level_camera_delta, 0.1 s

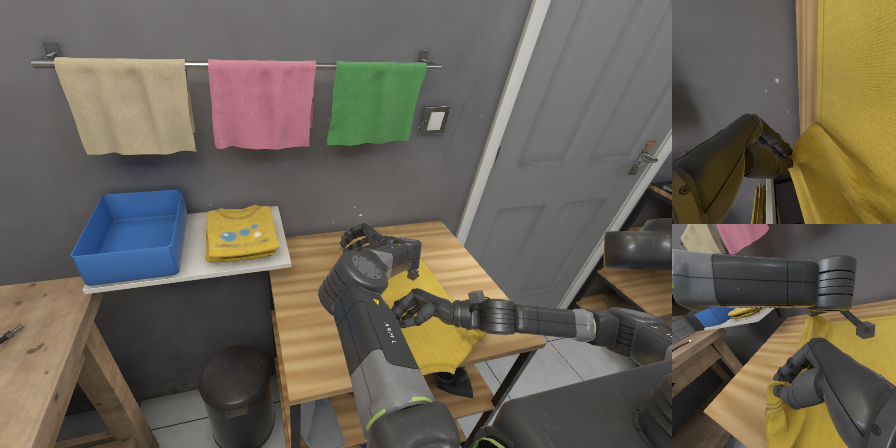R 174 643 528, -82 50 -28, -37 -10 92, 2, tips 14 34 125, 22 50 126, 4 52 126, -13 49 122, -27 49 109. L 76 658 800, -81 56 19, -13 13 -98, 0, tips 13 -40 125, 22 -51 126, 2 -51 126, -13 -47 122, -27 -49 110. Base. Camera 731, 4 58 81, 100 -6 0

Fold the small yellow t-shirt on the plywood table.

R491499498500500501498t505534485i497481491m500490495r501494497l500500500 L492497499502499501500t506467484i497520491m502510495r500499500l499499500 B500500500
